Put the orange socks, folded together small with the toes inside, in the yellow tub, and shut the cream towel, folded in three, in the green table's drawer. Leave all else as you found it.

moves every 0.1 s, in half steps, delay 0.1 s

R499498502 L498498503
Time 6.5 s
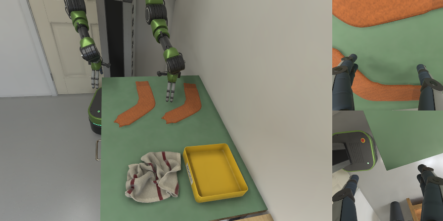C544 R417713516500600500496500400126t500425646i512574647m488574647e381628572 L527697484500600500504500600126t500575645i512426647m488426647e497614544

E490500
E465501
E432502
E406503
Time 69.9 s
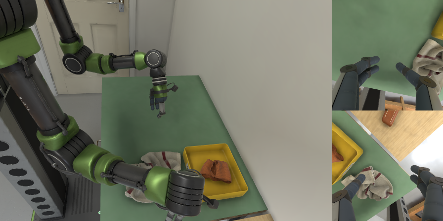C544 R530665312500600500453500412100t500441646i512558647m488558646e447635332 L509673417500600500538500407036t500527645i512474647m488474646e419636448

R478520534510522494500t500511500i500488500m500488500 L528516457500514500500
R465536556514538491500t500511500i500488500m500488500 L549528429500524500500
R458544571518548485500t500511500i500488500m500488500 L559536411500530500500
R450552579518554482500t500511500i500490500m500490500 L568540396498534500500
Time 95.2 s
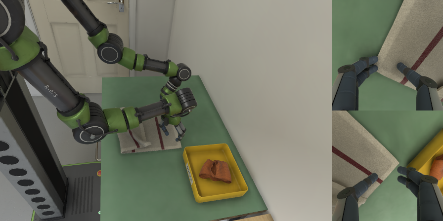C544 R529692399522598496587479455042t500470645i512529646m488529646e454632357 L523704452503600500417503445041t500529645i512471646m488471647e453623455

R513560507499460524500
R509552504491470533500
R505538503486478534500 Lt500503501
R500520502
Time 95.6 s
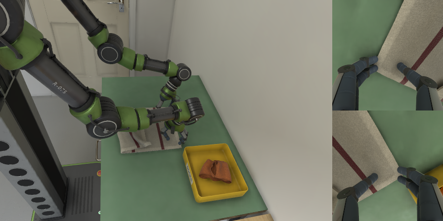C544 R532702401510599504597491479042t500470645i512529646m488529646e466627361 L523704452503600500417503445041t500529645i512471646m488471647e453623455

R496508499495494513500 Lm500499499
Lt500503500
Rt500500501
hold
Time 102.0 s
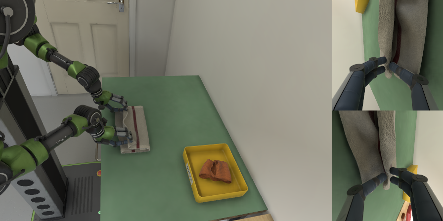C544 R479697391578556526554417517013t500485644i512515646m488515646e406628306 L467697440584553503447584495012t500515644i512486646m488485646e355623471

R488486497t500492501i500507500m500507500 L486488499t500508501i500492500m500492500
R483482494t500498500i500502500 L480482500t500502500i500498500m500498500
R472472490t500502500i500499500m500499500 L469474499t500498500
R466460486500502498500 L462464504500496502500t500491498i500506499m500507499
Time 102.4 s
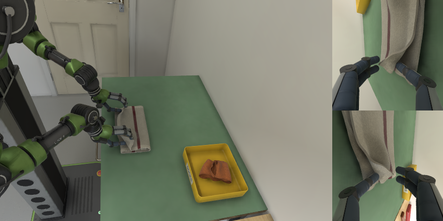C544 R477695391578556526554417517036t500473645i512526646m488526646e407627304 L465694440584554503447584496036t500527645i512475646m488474646e354621473

R484448488501508496500 L468460515498484508500t500485495i500511497m500512497
R512440492501512494500 L485460531495472515500t500500501i500499500m500499500
R540444497501516494500 L508468547489458520500t500506502i500496501m500496501
R551452499501516494500 L528474559484450525500i500494502
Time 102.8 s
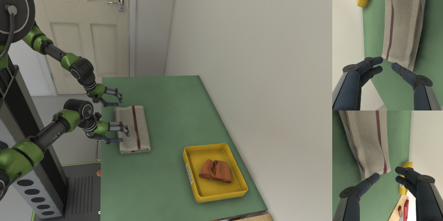C544 R475686389581555523553416515034t500474645i512525646m488525646e409625300 L460688444581558510443581489022t500519644i512480645m488480645e351618478

R541470501501512496500 L542476571479442528500
R522484501 L551478577475436529500
L552478577473434531500
L549480574473438531500
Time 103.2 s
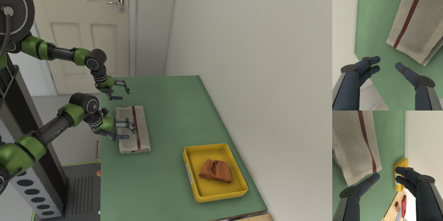C544 R481681389583553518552415511034t500474645i512525646m488525646e406627304 L466685456564572527440569460033t500526646i512476646m488476646e354624457

L543480567475444529500
L538482562476450523500
L536484561475450509500
L537484566474446496500
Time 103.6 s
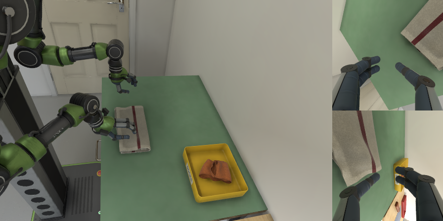C544 R482681389583553518552415511034t500474645i512525646m488525646e406627304 L473682467542585532448552432033t500526646i512476646m488476646e372633447

L539482572471440492500
L539482572471438493500
L535484565472446496500
L528488551478458497500
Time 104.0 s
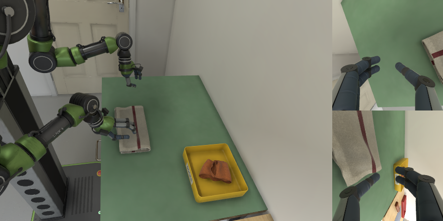C544 R481681389583553518552415511034t500474645i512525646m488525646e406627304 L480679478534589530476540411033t500526646i512476646m488476646e385636444

L517492533486474497500
hold
hold
hold
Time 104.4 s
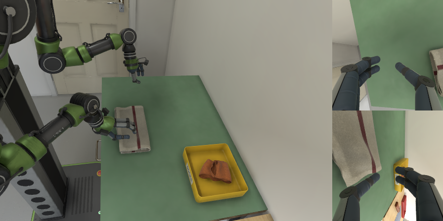C544 R482681389583553518552415511034t500474645i512525646m488525646e406627304 L483678483531591528490532406033t500526646i512476646m488476646e392637446

hold
L498500500500500500500
hold
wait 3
B497500500
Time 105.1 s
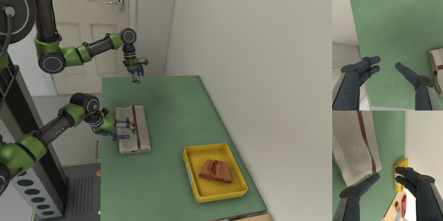C544 R482681389583553518552415511034t500474645i512525646m488525646e406627304 L482678483531591528490532406033t500526646i512476646m488476646e392637446

B489501500
L496498499 B477501500
B466502499
B455502499
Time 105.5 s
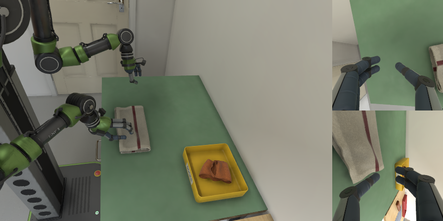C544 R476681388583553518552415511034t500474645i512525646m488525646e402627303 L477679483530591528490532406033t500526646i512476646m488476646e387637445

B446503499
B439503499
B436504499
B435504499
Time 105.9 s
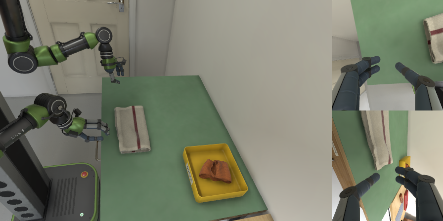C544 R452681383583553517552415511034t500474645i512525646m488525646e380627299 L453678478531591528490532406033t500526646i512476646m488476646e365637441

B435503499
B438503499
B443503499
B450503499
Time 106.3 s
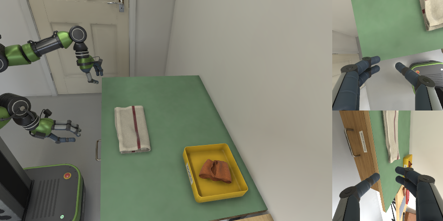C544 R425681379583553517552415511034t500474645i512525646m488525646e352627295 L426678474531591528490532406033t500526646i512476646m488476646e338637437

B459502499
B471502500
B483501500
hold
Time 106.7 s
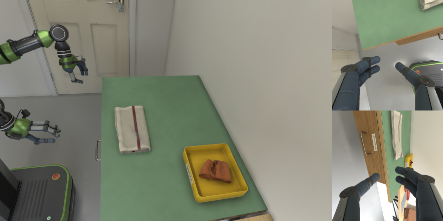C544 R408681376583552517551415510033t500474645i512525646m488525646e334627293 L410678471531591528490532406033t500526646i512476646m488476646e321637434

hold
hold
hold
hold
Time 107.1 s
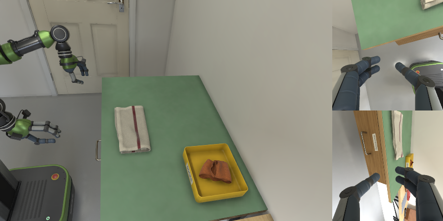C544 R409681377583553517552415511033t500474645i512525646m488525646e333627293 L411678471531591528490532406033t500526646i512476646m488476646e319637434

hold
hold
hold
hold
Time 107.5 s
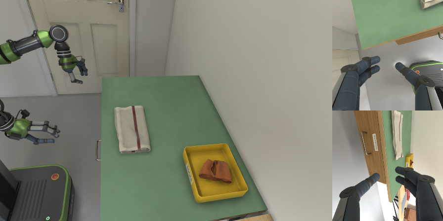C544 R408681376583553517552415511033t500474645i512525646m488525646e333627292 L410678471531591528490532406033t500526646i512476646m488476646e319637434

R506524511 L524502495493494505500
R511548525 L547502490486488507500
R517580543 L579502482479482512500
R523602554 L603504479472478517500
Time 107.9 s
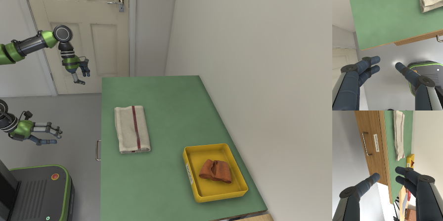C544 R410686379583553517552415510033t500474645i512525646m488525646e334628294 L415678470528593525493528404033t500526646i512476646m488476646e322637436

R527618563 L620506476466474517500
R529624565 L628506474461472518500
R527624563 L631504473460474516500
R526620561 L629504472460474516500
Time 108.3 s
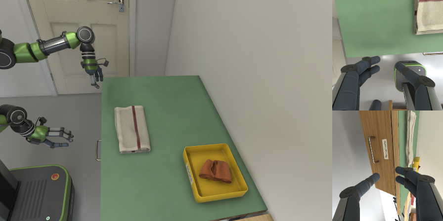C544 R415705389584552517551415510033t500474645i512525646m488525646e340633306 L434680466515598510505509401033t500526646i512476646m488476646e343637445

R524604552 L620504473463476512500
R524584542500498502500 L612504475465478511500
R528566531 L592502479470482508500
R532554523 L573500483476486505500
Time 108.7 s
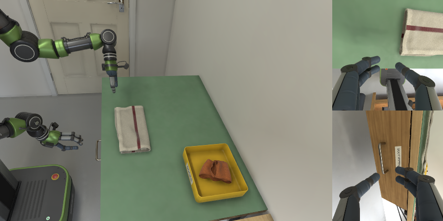C544 R419722398583552517551415511033t500474645i512525646m488525646e347637321 L454681461506599490519489402033t500526646i512476646m488476646e364630452

R537546518 L543500489485492501500
R540540515
R544536514
R547532512
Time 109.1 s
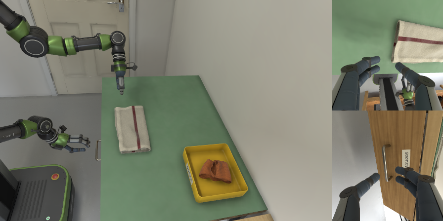C544 R426730401583553517552415511033t500474645i512525646m488525646e352638330 L462681459505598482523481405033t500526646i512476646m488476646e374625456

R549532510
R549530510
R545528510
R535522508
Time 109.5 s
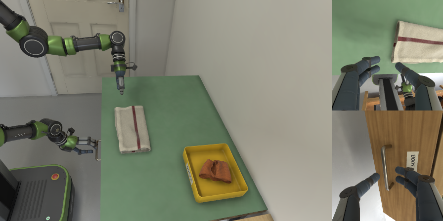C544 R434736403583553517552415511033t500474645i512525646m488525646e358637339 L462681459506598482523481405033t500526646i512476646m488476646e374625456

R522514505
hold
hold
hold
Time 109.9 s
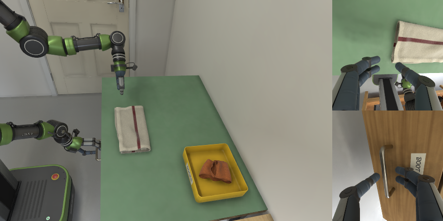C544 R438739404583553517552415511033t500474645i512525646m488525646e362636344 L462681459506598482523481405033t500526646i512476646m488476646e373625456

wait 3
L500498498
hold
L498496498
hold
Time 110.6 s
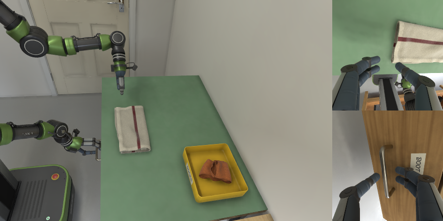C544 R438739404583553517552415511033t500474645i512525646m488525646e362636345 L462681459506598482523481405033t500526646i512476646m488476646e374625456

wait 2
Rt500503500i500496500m500497500
R498500498t500504500m500496500
R497502497t500504500i500495500
R495504497t500504500i500495500m500496500
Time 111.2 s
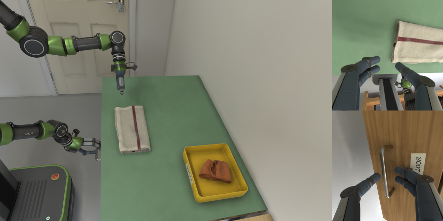C544 R438739404583553517552415511029t500476645i512523646m488523646e362636345 L462681459506598482523481405033t500526646i512476646m488476646e374625456

R494504499t500504500i500496500m500496500
Rt500504500i500495500
Rt500504500i500495500m500496500
Rt500504500m500496500
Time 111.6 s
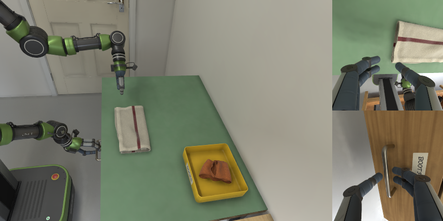C544 R437739404583553517552415511020t500481645i512518646m488519646e362636345 L462681459506598482523481405033t500526646i512476646m488476646e374625456

Rt500504500i500495500
Rt500504500i500495500m500496500
R497500497t500504500i500495500m500496500
R485500495t500504500i500495500
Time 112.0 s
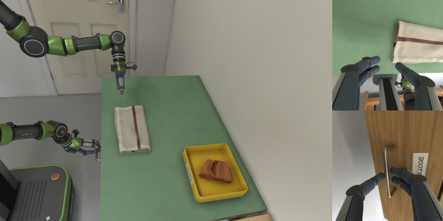C544 R437739404583553517552415511011t500485645i512512647m488515646e362636345 L462681459506598482523481405033t500526646i512476646m488476646e374625456

R465500491t500499500i500495500m500496500
R438500485t500499500i500499499m500499500
R410500479t500511495i500488494m500491496 L498498498
R391502473t500521489i500478489m500482492
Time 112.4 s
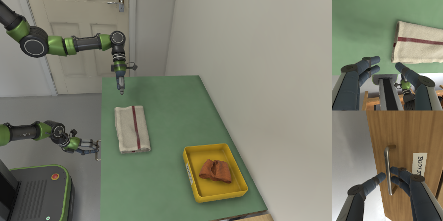C544 R434739403583553517552415511011t500487645i512515649m488514647e360637342 L462681459505598482523481405033t500526646i512476646m488476646e374625456

R387500474t500518491i500484492m500487494
R385500473t500511495i500490496m500492497
R387500474t500495505i500502503m500502503
R387500474
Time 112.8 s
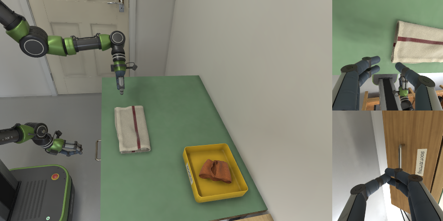C544 R415739399583553517552415511000t500498640i512503643m488504643e353638332 L462681459506598482523481405033t500526646i512476646m488476646e374625456

R387500474t500497504i500501503m500501503
R385500473t500499501i500500501m500501501
R385500473t500513493i500490495m500490495
R389498474t500524485i500480489m500481490
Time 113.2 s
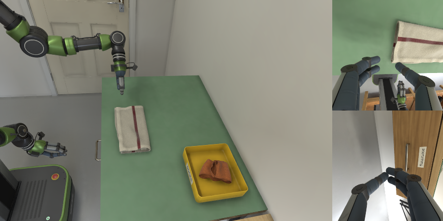C544 R396740395583553517552415511000t500494645i512505647m488506647e352637324 L462681459506598482523481405033t500526646i512476646m488476646e374625456

R395500476t500528481i500476486m500477487
R412500479t500520487i500482490m500483491
R432500485t500511493i500489494m500490495
R459500491t500504497i500495497m500495498
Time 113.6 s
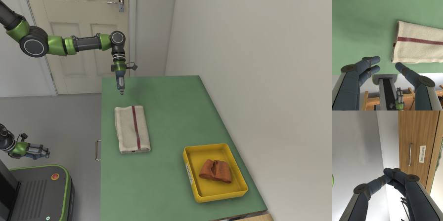C544 R379739391583553517552415511000t500502641i512500644m488501644e355637321 L462681459506598482523481405033t500526646i512476646m488476646e374625456

R478500495t500499500i500499500m500501500
Rt500494503i500503502m500504502
Rt500495502i500503501
Ri500503501m500503501
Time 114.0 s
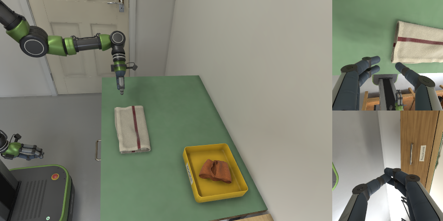C544 R374739390583553517552415511000t500499642i512502645m488503645e356637322 L462681459506598482523481405033t500526646i512476646m488476646e374625456

Rt500496501
R512498503t500494502i500505501m500504501
R535498508t500486503i500513502m500512502
R568496515t500477503i500522502m500520502
R596494520t500479501i500521501m500519501
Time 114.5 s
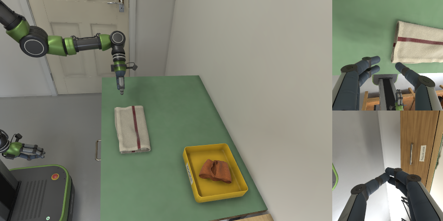C544 R376739391583553517552415511000t500493643i512506646m488507646e355637321 L462681459506598482523481405033t500526646i512476646m488476646e374625456

R618492523i500514500
R629490528t500494500m500506500
R635490529502500498500t500499501i500502500
R637490529
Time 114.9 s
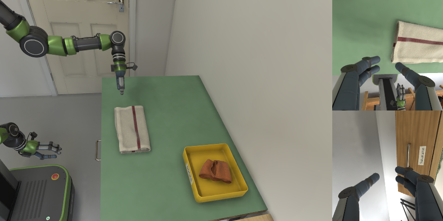C544 R391739394583554517552416511034t500473645i512525647m488525647e352637322 L462681459506598482523481405033t500526646i512476646m488476646e374625456

R628490525m500500499
R613492524t500501500i500499500
R592494520m500499500
R572498515t500501500i500499499m500499500
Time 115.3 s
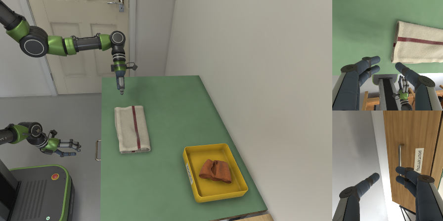C544 R415737399583553518552415510035t500473646i512526647m488525647e352638330 L462681459506598482523481405033t500526646i512476646m488476646e374625456

R561500513
R555504512
R551508509
R551508511
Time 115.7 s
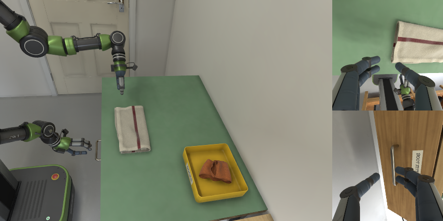C544 R427737402583553518552415510033t500474646i512525646m488525647e356638337 L462681459506598482523481405033t500526646i512476646m488476646e374625456

R547510508
R543510507
R534508505
R520504504
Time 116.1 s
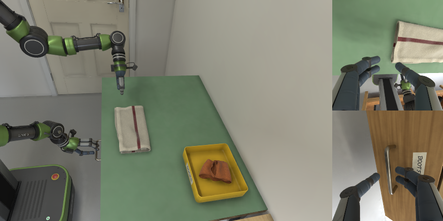C544 R435739403583553518552415510033t500474646i512525646m488525647e361637343 L462681459506598482523481405033t500526646i512476646m488476646e374625456

hold
hold
hold
Rt500504500i500496500m500496500
Rt500505500m500495500
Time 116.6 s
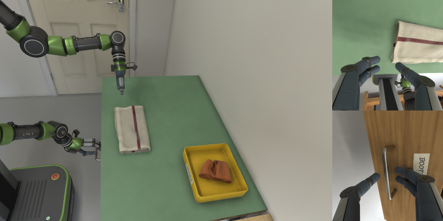C544 R438740404583553517552415510033t500474646i512525646m488525647e363636346 L462681459506598482523481405033t500526646i512476646m488476646e374625456

Rt500505500i500496500m500495500
Rt500505500i500496500m500495500
Rt500505500i500496500m500495500
Rt500505500i500496500m500495500
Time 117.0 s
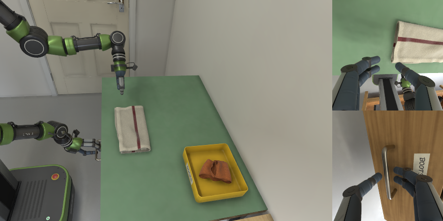C544 R438740404583553517552415510023t500480646i512521646m488520647e363636346 L462681459506598482523481405033t500526646i512476646m488476646e374625456

Rt500505500i500496500m500495500
Rt500505500i500496500m500495500
Rt500505500i500496500m500495500
Rt500505500i500496500m500495500
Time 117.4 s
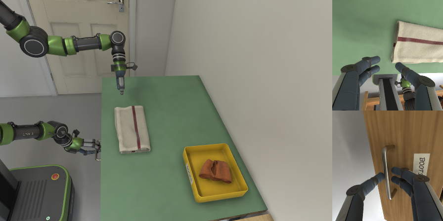C544 R438740404583553517552415510012t500486646i512516646m488514647e363636346 L462681459506598482523481405033t500526646i512476646m488476646e374625456

Rt500505500i500496500m500495500
Rt500505500i500495500m500495500
Rt500500499i500495500m500495500
Rt500499499i500495500
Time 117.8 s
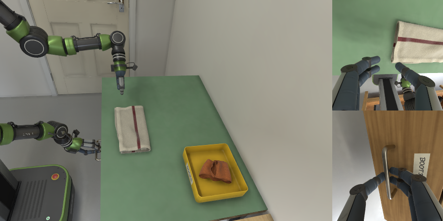C544 R438740404583553517552415510003t500490646i512512646m488509647e363636346 L462681459506598482523481405033t500526646i512476646m488476646e374625456

Ri500495500m500499499
Rt500501500i500498500m500498499
Rt500513494i500493496m500490495
Rt500523488i500485492m500481491
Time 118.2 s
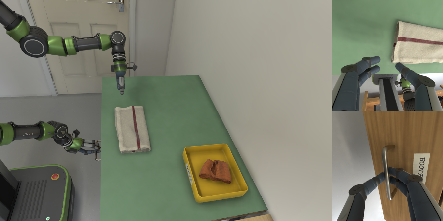C544 R438740404583553517552415510001t500489645i512507647m488507647e363636346 L462681459506598482523481405033t500526646i512476646m488476646e374625456

Rt500530481i500478487m500475486
Rm500477487
Ri500483491m500481489
Rt500524484i500484491m500481489
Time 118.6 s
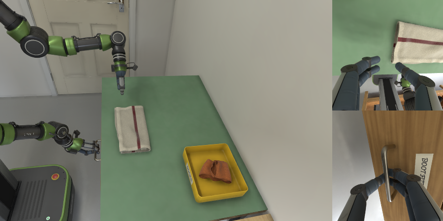C544 R438741404583553517552415511000t500495643i512500643m488500644e363636346 L462681459505598482523481405033t500526646i512476646m488476646e374625456

hold
hold
hold
R490492498t500525484
R477492495
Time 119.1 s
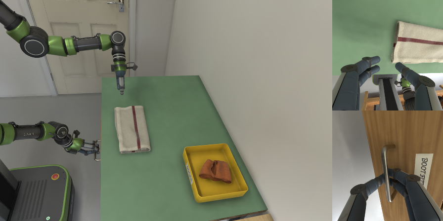C544 R438741404583553517552415511000t500495643i512500643m488499644e363636346 L462681459505598482523481405033t500526646i512476646m488476646e373626456

R455492490
R430492485
R406492482
R390492477
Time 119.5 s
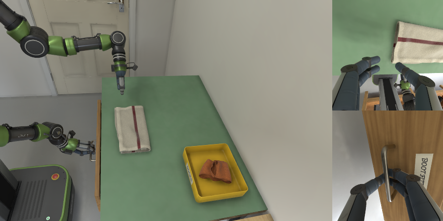C544 R431741402583553517552415511000t500495643i512500643m488499644e360637343 L462681459505598482523481405033t500526646i512476646m488476646e373626456

R385492475
R383492475
R380492476
R380492476
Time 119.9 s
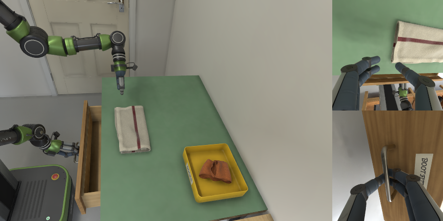C544 R413741398583553517552415511000t500495643i512500643m488499644e353638333 L462681459505598482523481405033t500526646i512476646m488476646e373625456

R381492475
R381492475
R383494475
R384494477
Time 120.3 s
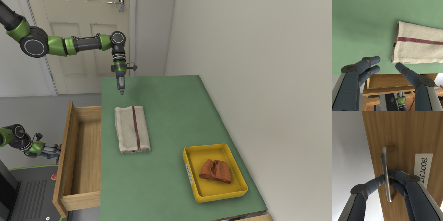C544 R394741394583553517552415510000t500495643i512500643m488499644e352638324 L462681459505598482523481405033t500526646i512476646m488476646e374625456

R398494478
R418496482500498498500
R443496488
R467496493
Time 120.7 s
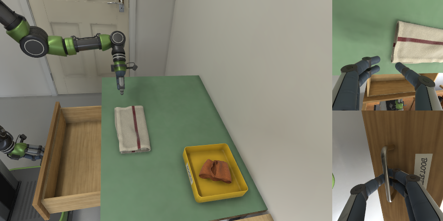C544 R378741391584552518551414510000t500495643i512500643m488499644e354637322 L462681459506598482523481405033t500526646i512476646m488476646e374625456

hold
hold
hold
R494494499t500520489i500488494m500486492 Lt500504500i500496500m500496500
R492494498t500507497i500496498m500495498 Lt500511500i500489500m500489500
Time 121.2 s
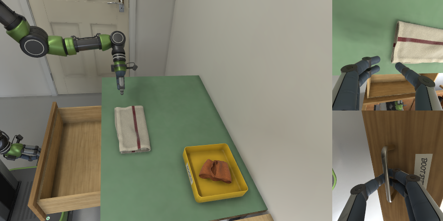C544 R376741391584552518550414511000t500495643i512500643m488499644e355637323 L462681459506598482523481405033t500526646i512476646m488476646e374625456

R492492500t500499500i500501500m500501500
R492492498t500498500i500502500m500502500
R492494498t500498499i500503499m500503499
R490494498t500498499i500504499m500504499
